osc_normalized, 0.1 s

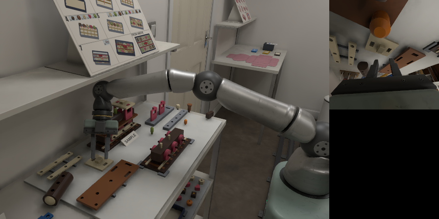R 682 271 60, -26 48 -84, -84 -53 -5, 33. Base. Camera 165 837 591, 40 -81 -43, -89 -46 4

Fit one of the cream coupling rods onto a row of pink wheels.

[0.064, 0.034, -0.011, -0.027, -0.026, -0.102, 0.41, 0.000, 0.000, 0.000]
